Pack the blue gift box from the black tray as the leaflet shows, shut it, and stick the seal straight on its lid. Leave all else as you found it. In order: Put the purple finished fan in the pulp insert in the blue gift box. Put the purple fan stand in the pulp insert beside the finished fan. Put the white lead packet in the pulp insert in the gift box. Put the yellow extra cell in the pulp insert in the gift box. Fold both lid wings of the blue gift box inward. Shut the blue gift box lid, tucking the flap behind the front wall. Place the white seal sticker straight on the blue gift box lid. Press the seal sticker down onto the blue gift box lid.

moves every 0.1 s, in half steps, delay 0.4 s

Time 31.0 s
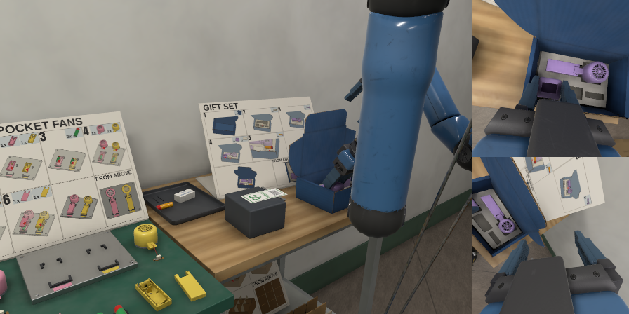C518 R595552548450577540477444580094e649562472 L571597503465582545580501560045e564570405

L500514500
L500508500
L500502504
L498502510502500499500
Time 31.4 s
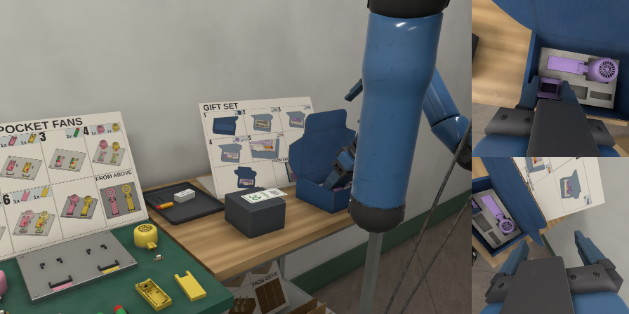C518 R595552548450577540477444580094e649562472 L571601503465586536580508560045e566570409

L498504505513500499500
L499508498523500498500
L499510494517500499500
L500510496
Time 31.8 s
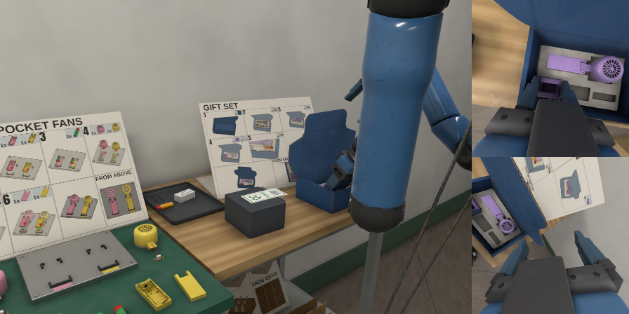C518 R595552548450577540477444580094e649562472 L571603504465586536580507560045e566570409

hold
hold
hold
hold
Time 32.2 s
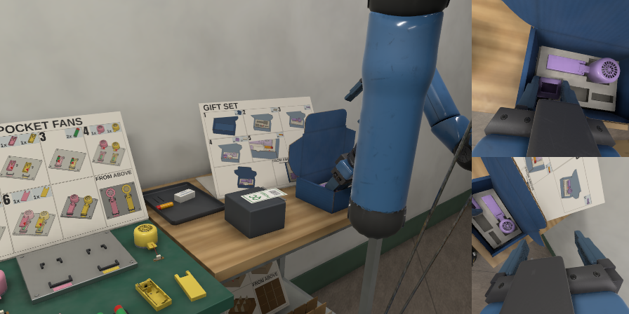C518 R595552547450577540477444580094e649562472 L571605504466582546580500560045e564570403

hold
L500500500500500500510
L500500500500500500503
L500494500
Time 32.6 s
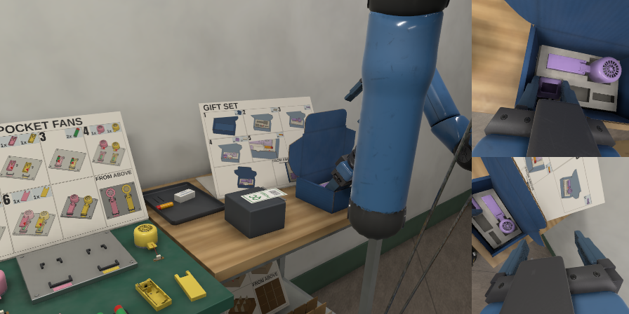C518 R595552548450577540477444580094e649562472 L571605504466582545580500560045e564570403

L498454501500502500500
L491414500503506501500
L467408495505518502500
L440424490505532502500
L417446488503536503500
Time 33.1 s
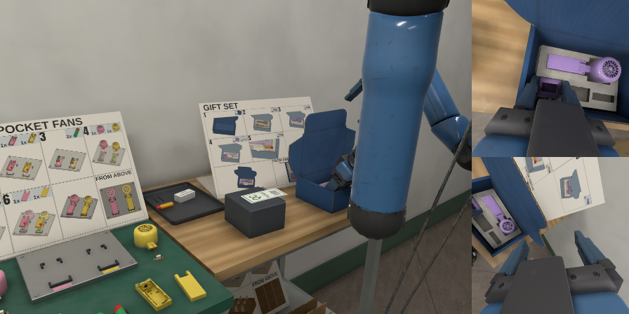C518 R595552548450577540477444580094e649562472 L571601504466582546580500560048e564570404

L403464485503532505503
L398476485503528505500
L399482487502528504500
L397488492502530504500
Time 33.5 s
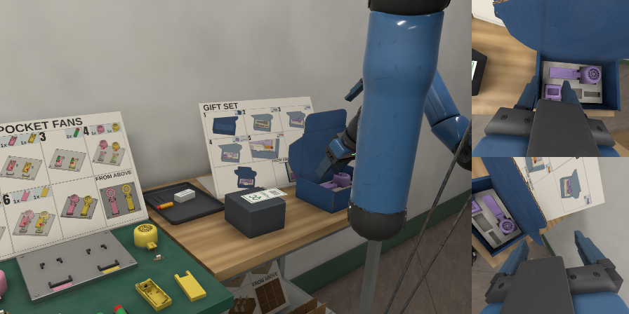C518 R595552548450577540477444580094e649562472 L562585503474580553589499545048e563570399

L395494498503530505500
L395500502503530505500
L396502509503530505500
L397502515504532505500
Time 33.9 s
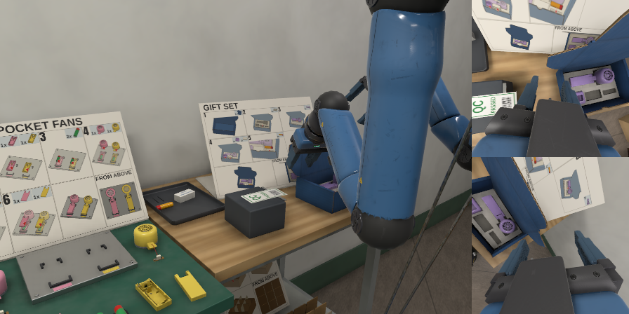C518 R595552548450577540477444580094e649562472 L540580500485579559597500524051e564570396

L397504517503532503500
L397506517503534503500
L400508518503534503500
L400512518502534504500
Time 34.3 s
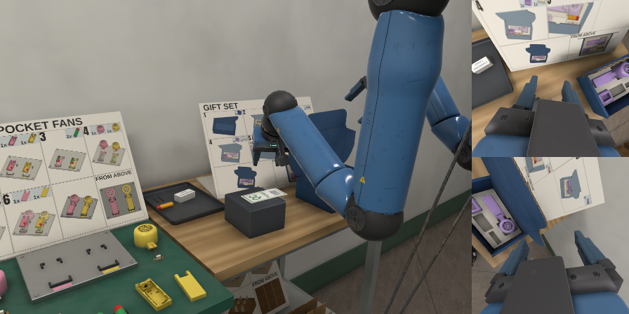C518 R595552548450577540477444580094e649562472 L517580501497577563600503500051e558570407

L402518517500534504500
L403526514497534503500
L407532512493534503500
L426538506487534501500
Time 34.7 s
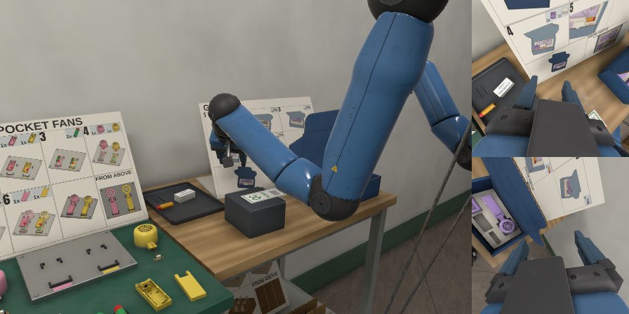C518 R595552548450577540477444580094e649562472 L491582506515575564595505471051e540565420

L445542501485532500500
L458542500485530500500
L476526500489518501500
L493508499
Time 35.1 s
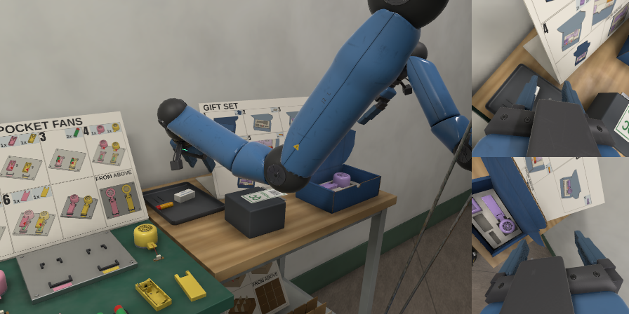C518 R595552548450577540477444580094e649562472 L473588508529578556586505449051e519553431

hold
hold
hold
hold
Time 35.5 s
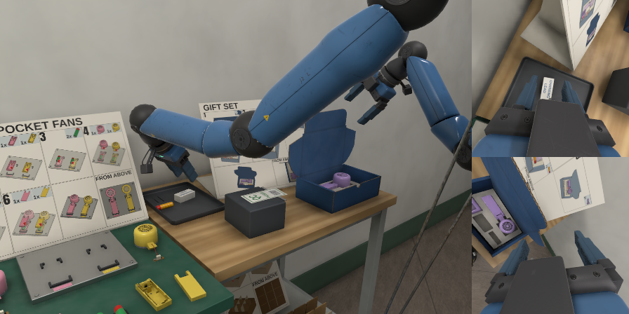C518 R594552548450577540477444580094e649562472 L466595508538582543576499434051e509543438

hold
L499522498500502500500
L499544498
L499548498
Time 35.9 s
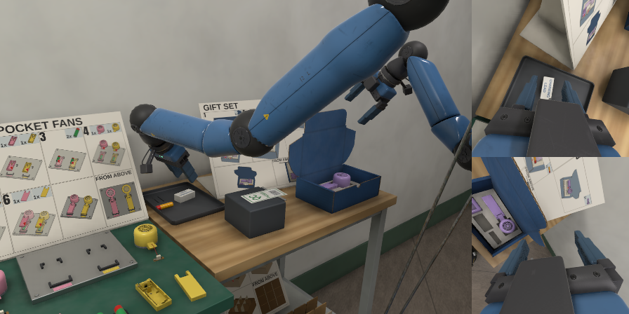C518 R595552548450577540477444580094e649562472 L466595508538582543576500435051e510544438

L499542498
L499532498501500502500
L500522500
L500510500
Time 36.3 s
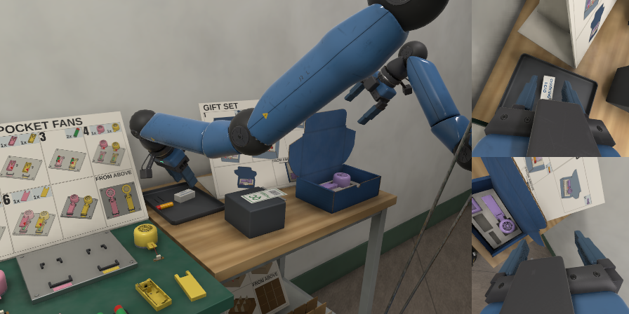C518 R595552548450577540477444580094e649562472 L466603508538582543575499434051e509542438

hold
L500500500
L502500499500500500494
hold
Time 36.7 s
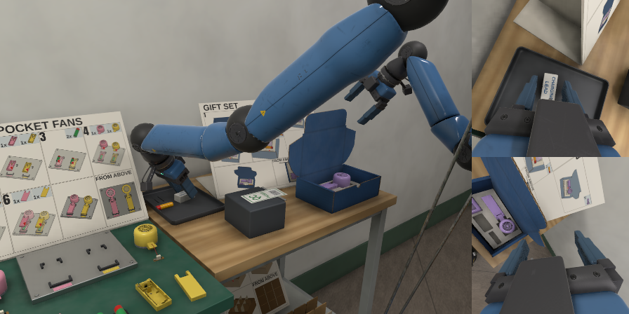C518 R595552548450577540477444580094e649562472 L466608508538582543575500434051e508541439

hold
L500500500500500500494
L500500500500500500494
L500498500500500500494
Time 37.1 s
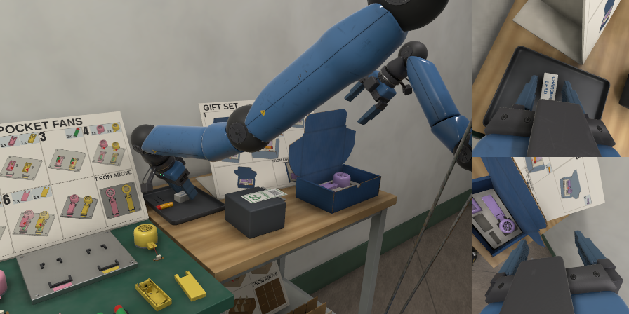C518 R595552548450577540477444580094e649562472 L466608508538582543575500434047e508541439

L500498500500500500494
L500500500500500500494
L500500500500500500494
L500498500500500500494
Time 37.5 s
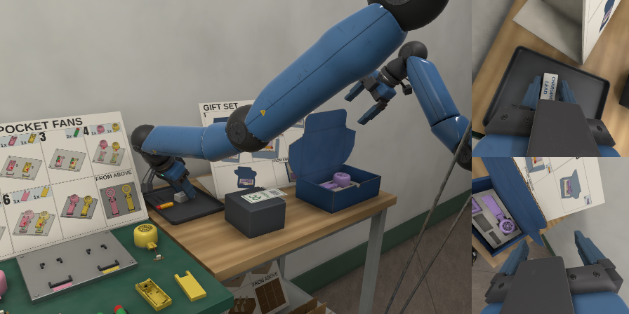C518 R595552548450577540477444580094e649562472 L466608508538582543575500434035e508541439

hold
hold
L500500500500500500494
hold
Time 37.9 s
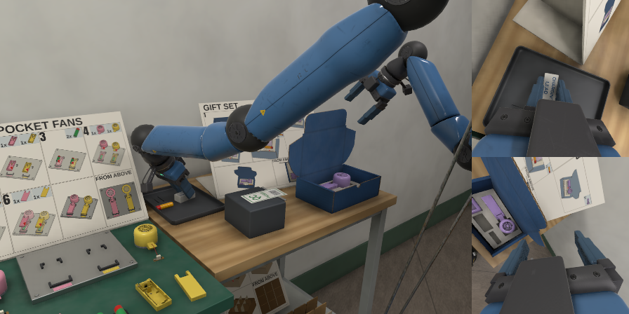C518 R595552548450577540477444580094e649562472 L466608508538582543575500434027e508541439

hold
L504454500503498501500
L511414499506496504500
L533416496511496506500
L556436492516494506500
L574450488515494504500
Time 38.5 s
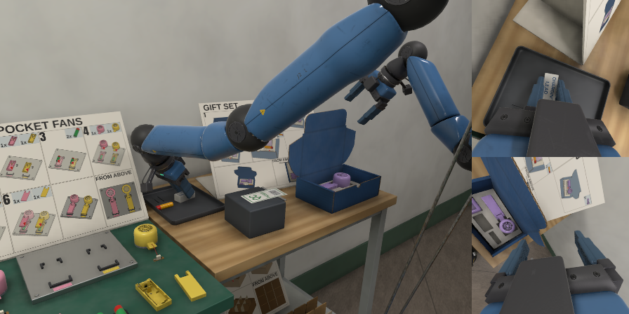C518 R595552548450577540477444580094e649562472 L466604508537582544576501435027e509543438

L588460486510496502500
L597468481506498499500
L603474479
L603480479502500499500
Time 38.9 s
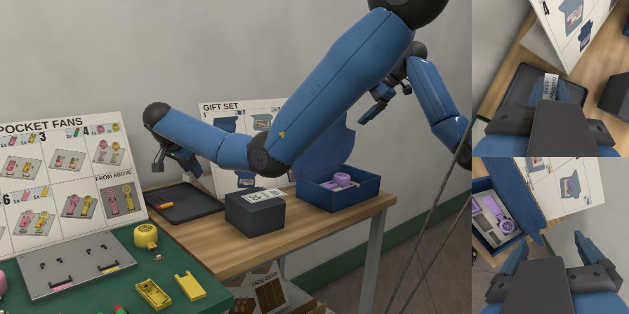C518 R595552548450577540477444580094e649562472 L479588506530579554579512439027e523556430

L604484478
L604486478499502498500
L605488480497504499500
L607490483497506497500
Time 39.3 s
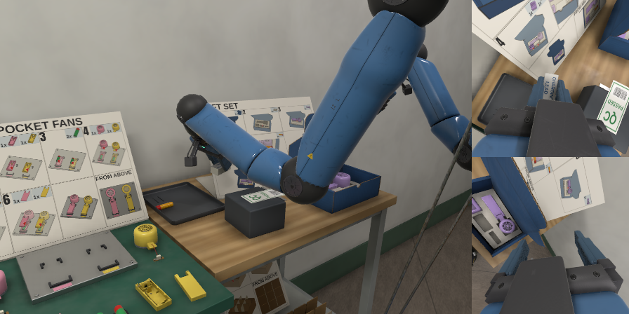C518 R595552548450577540477444580094e649562472 L498583502529578556579514440027e539565421

L609492487496506495500
L607492492494508496500
L606492501493510494500
L609494511494510492500
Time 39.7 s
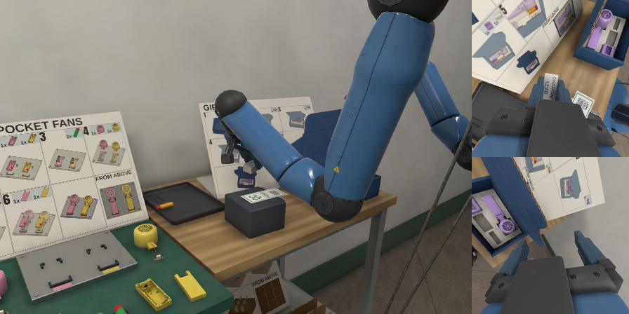C518 R595552548450577540477444580094e649562472 L521580498530578554578512439027e552569413

L607496521494510492500
L604500529496510491500
L602504534495512489500
L601510537495512489500
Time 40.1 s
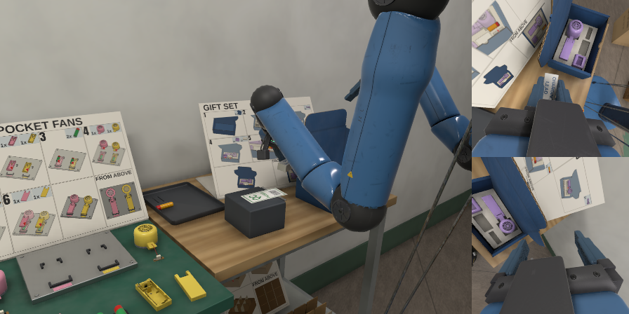C518 R595552548450577540477444580094e649562472 L544579498536580549574507434027e558570409

L600514540493512490500
L596526537491514491500
L587544530489516490500
L565558521491514491500
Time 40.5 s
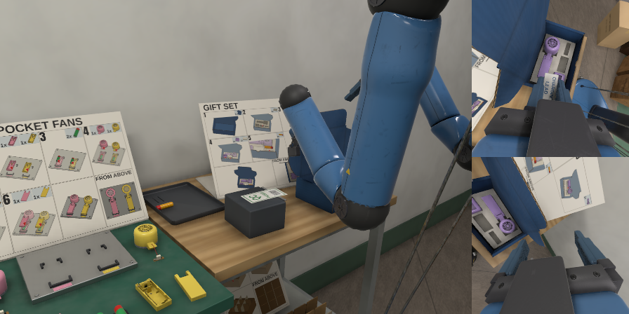C518 R595552548450577540477444580094e649562472 L567580505545579542569499428027e560570412

L532566512495508494500
L510554502
L500526500
hold
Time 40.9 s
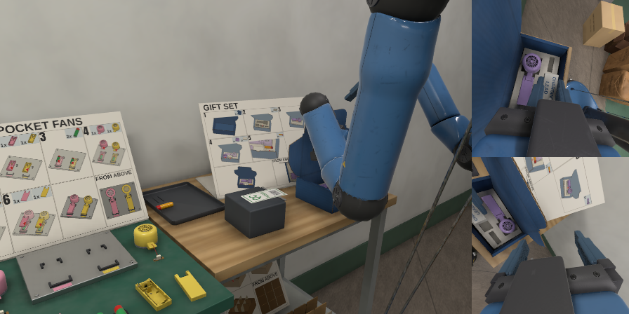C518 R595552548450577540477444580094e649562472 L585588512554578531560489421027e561569418

L500500500
hold
hold
hold
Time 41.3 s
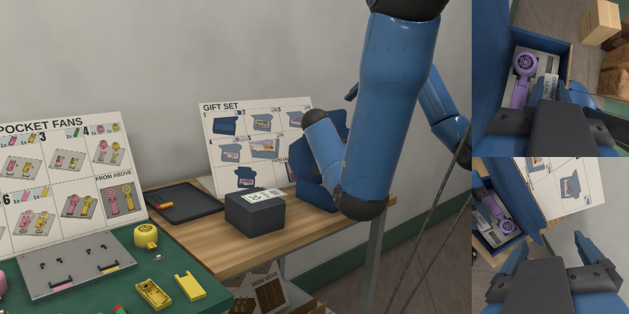C518 R595552548450577540477444580094e649562472 L586596512556578530559488420027e561569418

hold
L500514500498500501500
L501530502499500503500
L502528504
L502520499
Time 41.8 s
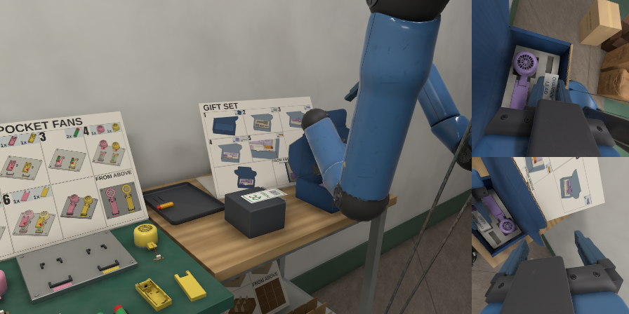C518 R595552548450577540477444580094e649562472 L586596512556578530559488420027e561569417

L502512499
L499510498
L493504499
L490502498501500502500
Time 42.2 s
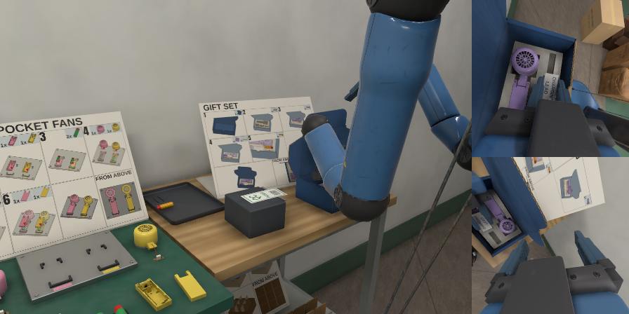C518 R595552548450577540477444580094e649562472 L586601513555578529559488420027e562569417

L495506498506500513500
L503510497511500524500
L505510497508500518500
L502508499503500507500
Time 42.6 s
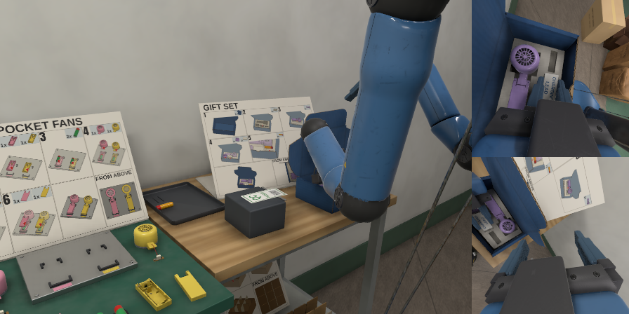C518 R595552548450577540477444580094e649562472 L585603512554579530559489420027e561569417

hold
L500502500
hold
hold
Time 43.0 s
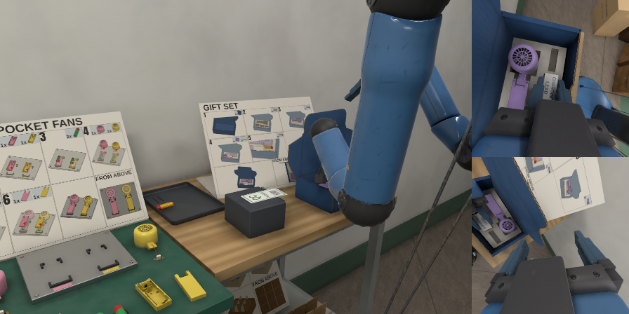C518 R595552548450577540477444580094e649562472 L586605512545583534560500420027e562569413

L500500500500500500510
L500500500500500500507
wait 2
L499494498
L499456498
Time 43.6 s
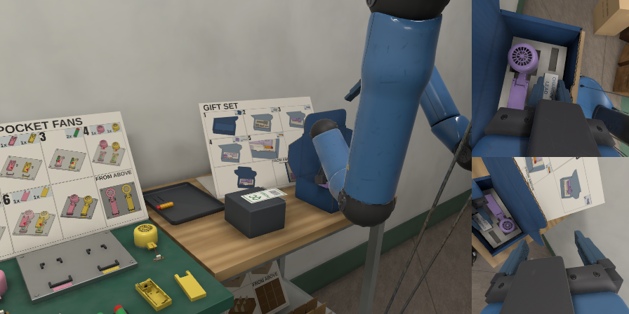C518 R595552548450577540477444580094e649562472 L586605512545583534560500420027e562569413

L493416499503498503500
L467410491512492516500
L438424480518488529500
L416446471519488535503
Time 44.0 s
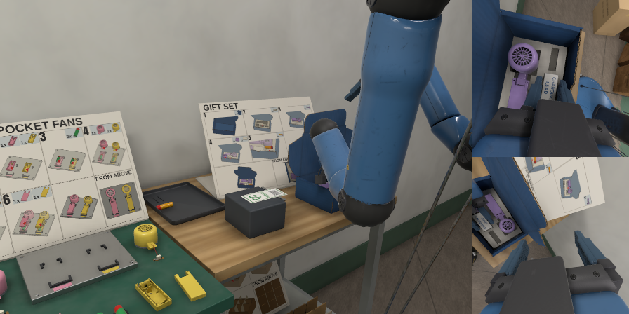C518 R595552548450577540477444580094e649562472 L586604512545583533560500420034e562569414

L401464467515488537500
L395478463509488538500
L391486465505488540500
L389490465501488541500
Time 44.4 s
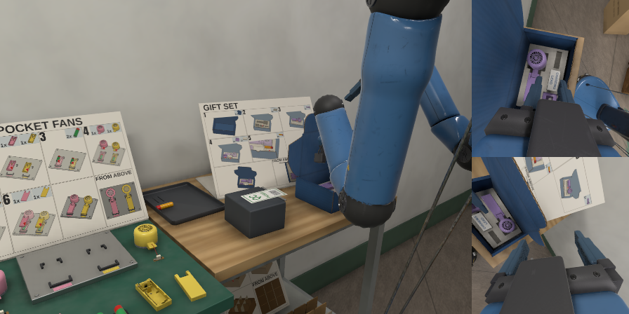C518 R595552548450577540477444580094e649562472 L576586509530585544564517425034e562570409

L388494468497488541500
L385498472493488541500
L383500477488488541500
L383502481483488539500
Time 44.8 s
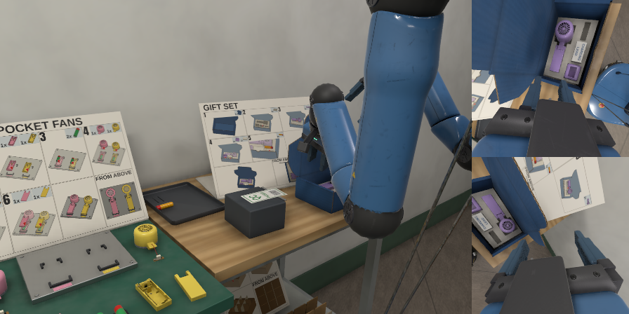C518 R595552548450577540477444580094e649562472 L550581500497586551561542433037e563570402

L383504486479490536500
L385504489476490533500
L385504489475488531500
L385506489471488529500
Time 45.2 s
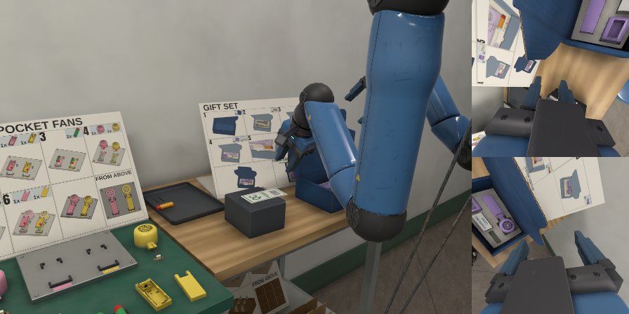C518 R595552548450577540477444580094e649562472 L528581495472585544554552434037e562570403

L388506490470488525500
L391508493467490520500
L391510493466490516500
L391514493465488510500
